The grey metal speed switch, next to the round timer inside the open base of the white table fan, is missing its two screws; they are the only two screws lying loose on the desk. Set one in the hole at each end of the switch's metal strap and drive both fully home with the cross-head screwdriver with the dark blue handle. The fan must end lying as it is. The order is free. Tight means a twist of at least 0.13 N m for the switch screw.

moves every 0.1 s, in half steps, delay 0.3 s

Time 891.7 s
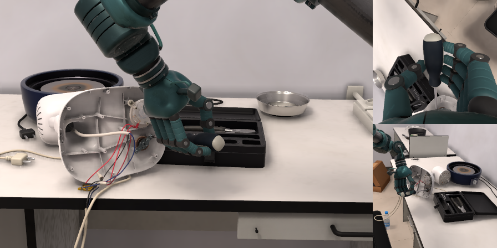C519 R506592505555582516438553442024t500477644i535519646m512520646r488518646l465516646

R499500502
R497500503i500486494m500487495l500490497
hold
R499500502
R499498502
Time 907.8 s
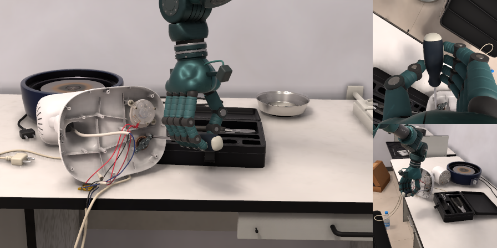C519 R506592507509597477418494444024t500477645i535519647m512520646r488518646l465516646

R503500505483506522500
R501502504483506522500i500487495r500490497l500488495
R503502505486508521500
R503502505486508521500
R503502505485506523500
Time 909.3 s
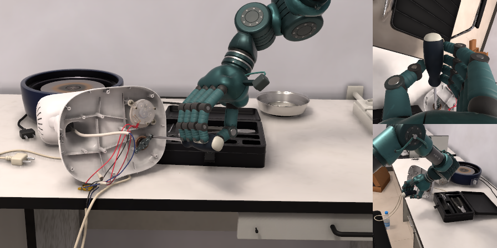C519 R508592508455571446431434471024t500477645i535519647m512520646r488518647l465516646

R501504502485506523500
R501504502483506522500
R501502502484506520500
R503504505486506521500
R501504502486506519500
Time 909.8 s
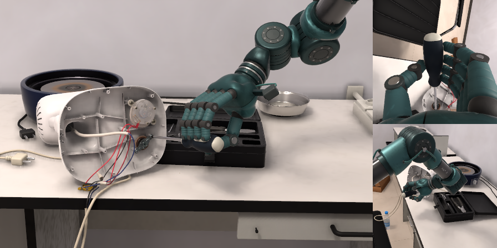C519 R508593508441556442442421482024t500476645i535519646m512519646r488517646l465515646

R499504502490504512500
R499502502496502505500
hold
hold
hold
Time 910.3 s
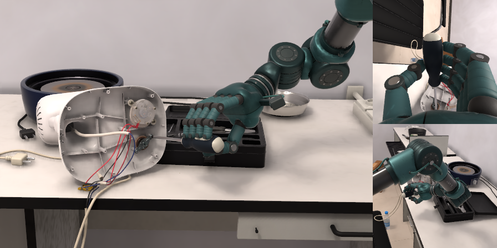C519 R508593508433543439451413492024t500476645i535518646m512519646r488517646l465515646

R501500498
R501500496
R502500494
R501498496501500498500
R499496498509496490500
R499496498516492480500l500490496
R497494497520492472500
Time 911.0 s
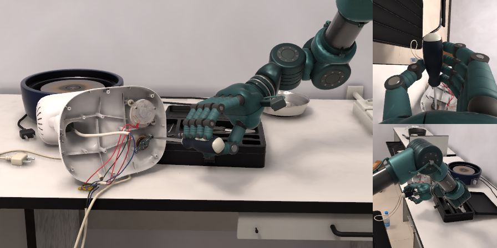C519 R509593507433543440451413492024t500476645i535518646m512519646r488517646l465515646

R498494499521492470500
R496494499521492470500
R496494499521492470500
R496496499523492471500
R496496499522492473500
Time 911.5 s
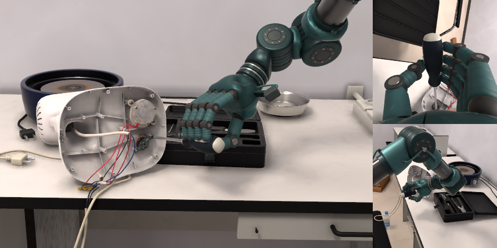C519 R508593507447564443436427477024t500476645i535518646m512519646r488517646l465515646

R495496496520492472500
R495496496521492470500
R494496498523490471500
R494496498523490471500
R495496496521492470500
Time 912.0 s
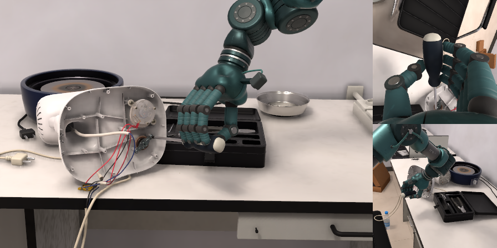C519 R508592507470584454423451461024t500476645i535518646m512519646r488517646l465515646

R495496496521492470500
R495498496523492471500
R495498496523490471500
R495500496523490471500
R495500496521492470500
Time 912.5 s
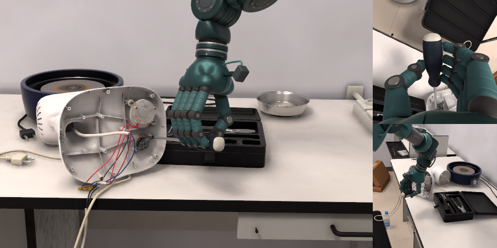C519 R507592506496595469417480448024t500476645i535518646m512519646r488517646l465516646

R495500496523492471500
R495502496523492471500
R495502496523490471500
R493502496521490470500
R495502496521492469500
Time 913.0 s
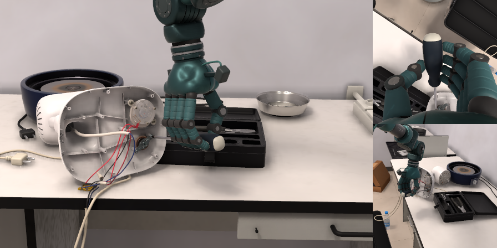C519 R507591506522597488420511441024t500476645i535518646m512519646r488517646l465516646

R495504496521492469500
R495506496523490469500
R495506496520490472500
R497504497514494481500
hold
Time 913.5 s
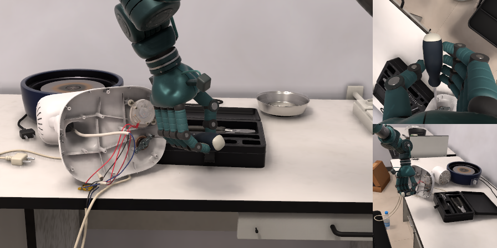C519 R506592506547588507431541440024t500476645i535518646m512519646r488517646l465516646

hold
hold
hold
R501500498
R503500497
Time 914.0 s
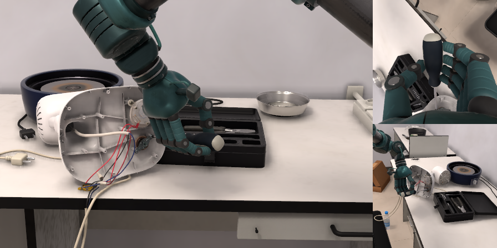C519 R506592505556582516439553441024t500476645i535518646m512519646r488517646l465516646

R503500497
R501500496
R501500498
hold
Rt500529488m500488496l500490497
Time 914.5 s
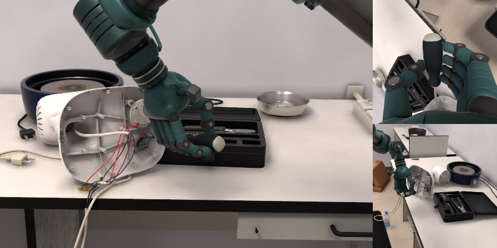C519 R506592505556582516439553442024t500476645i535518646m512519646r488517646l465516646

hold
hold
R498500501
R497500503
hold
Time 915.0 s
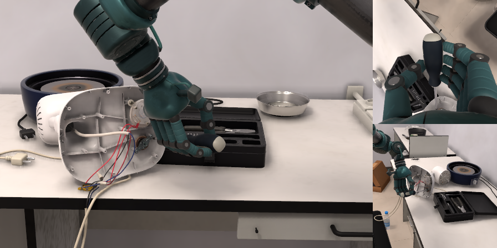C519 R506592505556582516439553441024t500476645i535518646m512519646r488517647l465516646

R499498502
hold
hold
hold
R499500502
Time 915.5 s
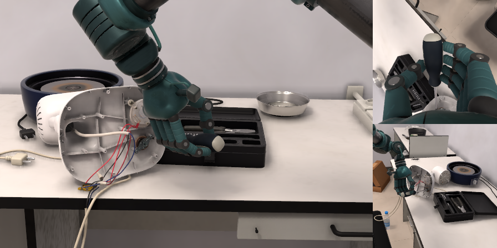C519 R506592505556582516439553441024t500476645i535518646m512519646r488517647l465516646

R496500505
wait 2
R499500502
hold
R499500502
hold
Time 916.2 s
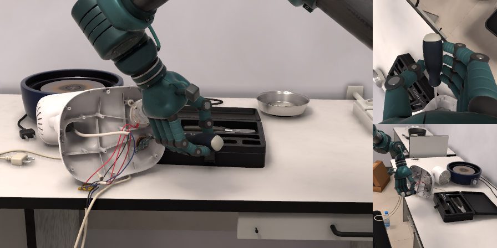C519 R505592506556582516439553441024t500476645i535518646m512519646r488517647l465516646

hold
R500498500
R501498498
R500498500
hold
R499500502
hold
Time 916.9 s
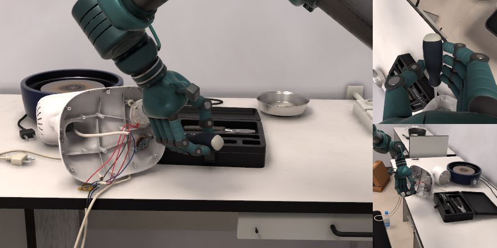C519 R506592506556582516439553441024t500476645i535518646m512519646r488517647l465516646

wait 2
R499498502
R499498504
R499500504
hold
R497500503496502505500
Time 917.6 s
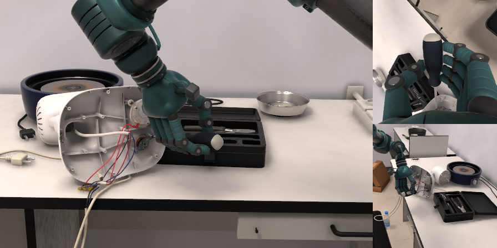C519 R505592506556582516439553441024t500476645i535518646m512519646r488517647l465516646

R497498503493502510500
R499498504492504512500
R501500504492504512500
R501498504492502512500
R501498504490502514500
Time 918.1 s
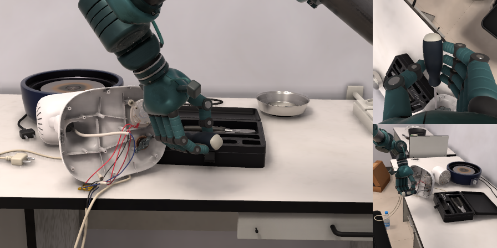C519 R505592507551585511435547441024t500476645i535518646m512519646r488517647l465516646

R501498504490504514500
R501498504490504514500
R501500504492504514500
R501500504492504514500
R501498504490504514500
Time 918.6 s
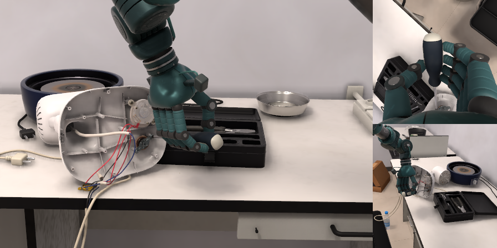C519 R506592507542591502428535440024t500476645i535518646m512519646r488517647l465516646

R501498504490504514500
R499498504492504514500
R501500504492504514500
R501500504490502514500
R501500504490504514500
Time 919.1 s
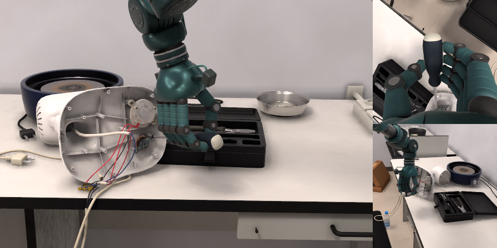C519 R506592507531595494423521440024t500476645i535518646m512519646r488517647l465516646

R499500504490504514500
R501500504492504514500
R501498504492504514500
R501498504490504514500
R501500504490504514500
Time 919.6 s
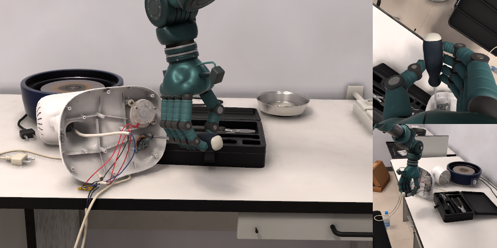C519 R506592507520597486419508441024t500476645i535518646m512519646r488517647l465516646

R501502504490504514500
R501502504489504516500
R501500504489504516500
R501500504490504514500
R501502504490504514500
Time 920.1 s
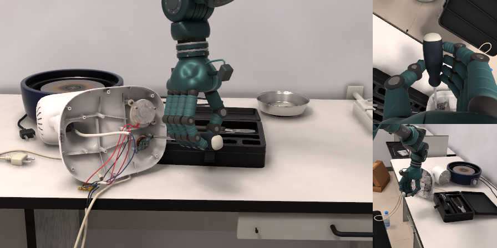C519 R506592507508597477417494444024t500476645i535518646m512519646r488517647l465516647

R501502504490504514500t500528487r500489495
R501500504490504514500
R501500504490504514500
R501500504489504516500
R501502504491504516500
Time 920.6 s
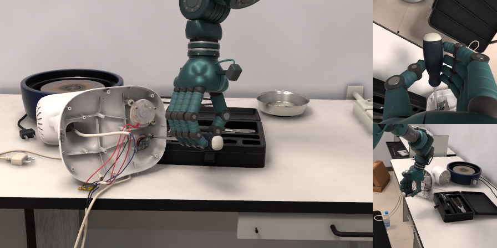C519 R507592508497595469417480448024t500477645i535519646m512519646r488518646l465516647

R501502504492504514500
R499502504493502509500
hold
hold
hold
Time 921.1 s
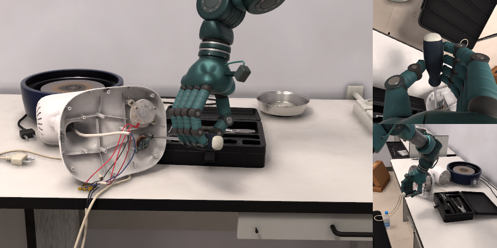C519 R507592508486592463418468452024t500477645i535519646m512519646r488518646l465516647

R499500502
R500498500
R502498499
R503500497
R504500495
R502498492
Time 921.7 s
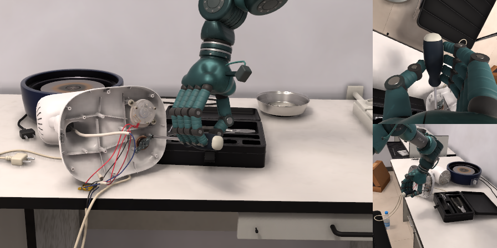C519 R507592508485591462418467453024t500477645i535519646m512519646r488518646l465516647

R502498492
R504500495
hold
hold
R500498500
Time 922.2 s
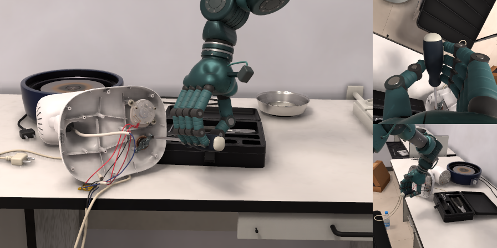C519 R508592506485591462418467452024t500477645i535519646m512519646r488518646l465516647

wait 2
R498500501505498495500t500528488m500487495r500490496
R497500503510496488500
R495498503511496482500
R495498503513496483500
R496498501509496490500
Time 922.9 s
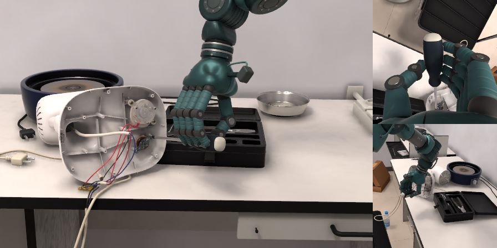C519 R508592506489593465418472450024t500477645i535519646m512519646r488518646l465516647

hold
R500500500501500498500
hold
hold
R499498502502500499500
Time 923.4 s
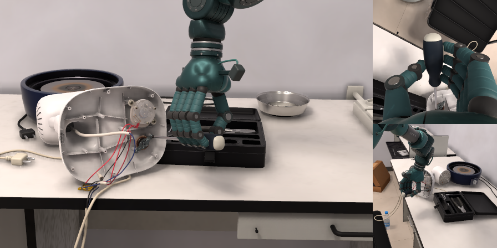C519 R507591507497595470417481447024t500477645i535519646m512519646r488518646l465516647

R499500502503498497500
R498500501
hold
R499500504
R499500504
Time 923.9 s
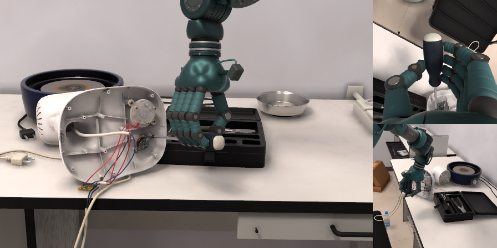C519 R507591507499596471417483446024t500477645i535519646m512519646r488518646l465516647

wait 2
R500498500
R502498499
hold
R500500500
R498500501
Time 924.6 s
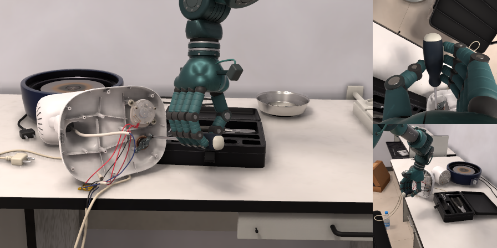C519 R507591507499596471417483446024t500477645i535519646m512519646r488518646l465516647

R499500504
hold
hold
hold
hold
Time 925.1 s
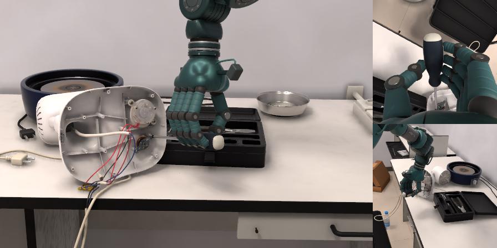C519 R507592508499596471417483446024t500477645i535519646m512519646r488518646l465516647

R498500501
hold
R497500503499500502500
R499500504496502505500
R501500504493504510500
R501500504492504514500
R501500504490504514500
R501502504490504514500
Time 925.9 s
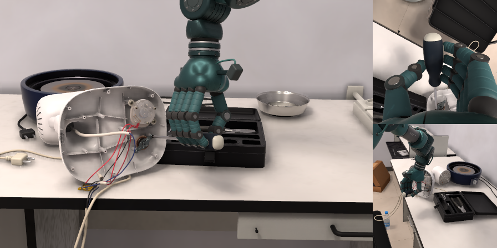C519 R507592508496595469417479448024t500477645i535519646m512519646r488518646l465516647

R499502504490504514500
R499502504490504514500
R501502504489504516500
R501500504491504516500
R501500504490504514500
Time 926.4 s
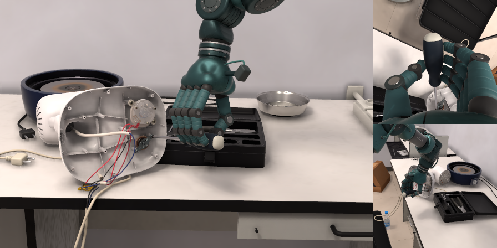C519 R507592508485591462418467452024t500477645i535519646m512520646r488518646l465516647

R499502504490504514500
R501502504489504516500
R501502504489506516500
R499502504490504514500
hold
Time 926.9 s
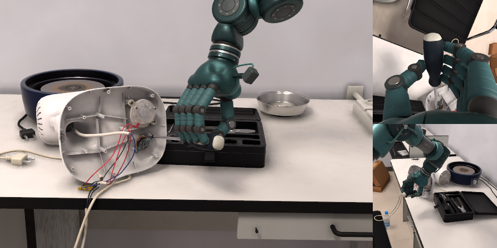C519 R508592508474586456422454458024t500477645i535519646m512520646r488518646l465516647

R499500504498502506500
hold
hold
Rr500490497l500488495
hold
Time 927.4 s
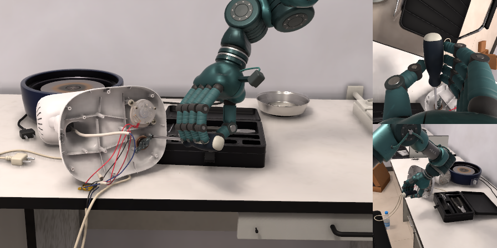C519 R508592508466581452424447463024t500477645i535519646m512520646r488518646l465516647

hold
R499500504496502507500
R499502504490504512500
R500502506490504514500
R499502504489504516500
R499502504489504516500
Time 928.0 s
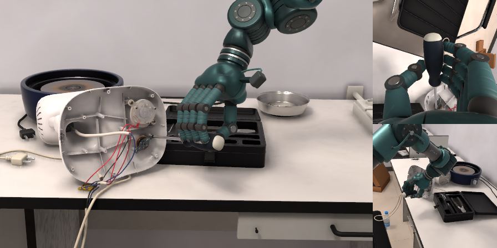C519 R508592508463578450426443465024t500477645i535519646m512520646r488518646l465516646

R499504504489504516500
R499502504489504516500
R501502504492506514500
R499502504493504510500
hold
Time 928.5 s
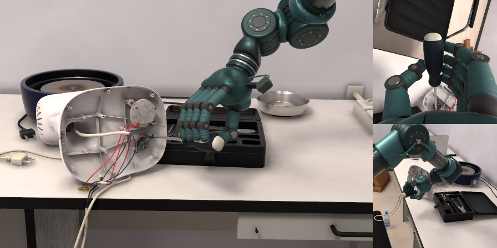C519 R508592509452569445432432473024t500477645i535519647m512520646r488518646l465516646

hold
hold
R499500502
R502500501
R502500499
R503498497
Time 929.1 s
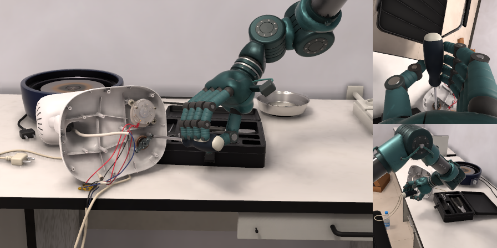C519 R508592509449565444435428476024t500477645i535519647m512520646r488518646l465516646

R504498495
R504498495
R502500494
R502498494
hold
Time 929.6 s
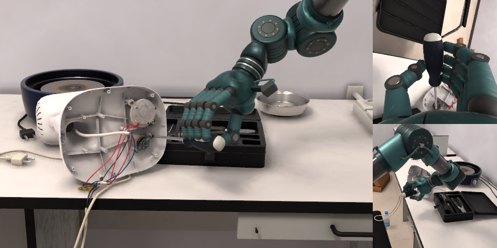C519 R509592508448565444435428476024t500477645i535519646m512520646r488518646l465516646

hold
hold
R499500496509496490500
R499498489516494480500
R496498486517492476500
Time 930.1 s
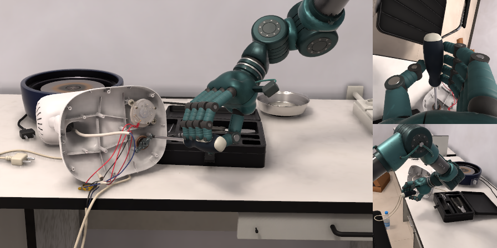C519 R509592507448565444435428476024t500477645i535519646m512520646r488518646l465516646

R493502488517492476500
R487504486518492474500
R484506483520494474500
R481510484519494476500
R481510484519492476500
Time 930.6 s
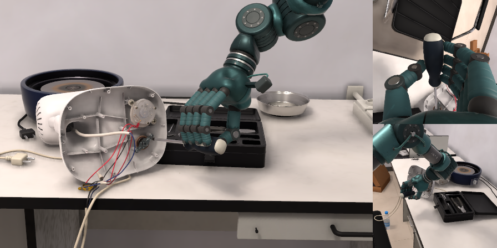C519 R508593505464579451425444464024t500477645i535519646m512520646r488518646l465516646

R481512486520492474500
R480510488520492474500
R482510491518492474500
R481508493520492474500
R485506496520494474500
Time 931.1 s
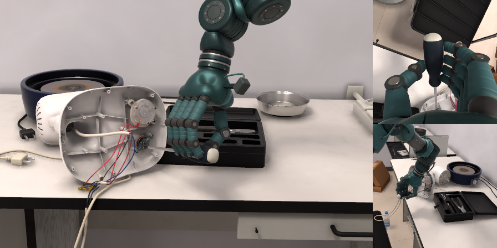C519 R504596501486592463418469452024t500477645i535519646m512520646r488518646l465516646

R490502499519494476500
R491502502519492476500
R493500504517492476500
R493500504511494484500
hold
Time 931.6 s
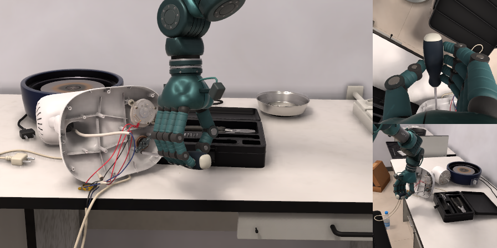C519 R501598500512597480418498443024t500477645i535519646m512520646r488518646l465516646

R500500500502500499500
R500500500
hold
R499500502
R497500503
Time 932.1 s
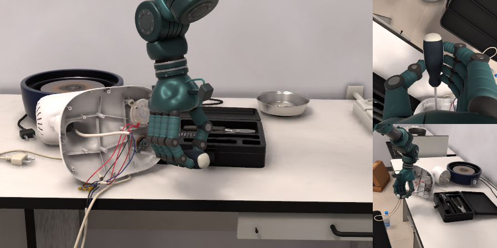C519 R500598501519597485419507441024t500477645i535519646m512520646r488518646l465516646

R496500505
R496500505
R499500504
R499500504
hold
